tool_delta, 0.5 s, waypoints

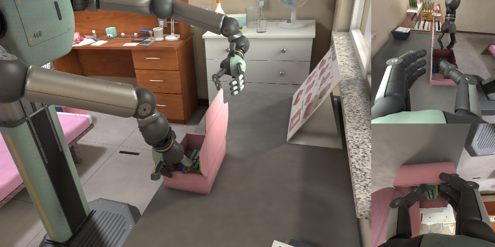R -82 590 755, 15 91 39, -94 0 35, 26, tips 0 -22 145, 23 21 146, 0 21 146, -23 22 147. L 100 428 983, -33 35 -88, -93 1 36, 29, tips 0 24 145, 23 -22 147, 0 -23 147, -23 -23 147. Base. Camera 1439, -5 49 87, 100 10 0

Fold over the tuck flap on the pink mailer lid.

R501501504499500500501t500499501i500501500m500500501r500500499 L521501558500500499485t500492500i500508500m500509499r500508500
